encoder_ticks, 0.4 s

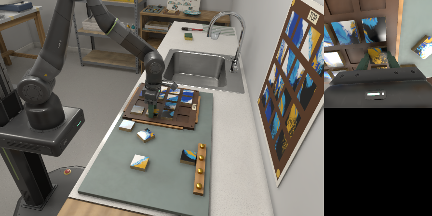R joints -19 37 92 0 51 20, 521 88 44, 0 0 -100, -3 -100 0, 51. Torso joints 487. Base. Camera 676 -714 642, -11 81 -58, 98 17 5
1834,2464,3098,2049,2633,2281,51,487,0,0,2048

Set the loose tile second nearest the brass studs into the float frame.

1835,2462,3097,2050,2636,2280,66,487,0,0,2048
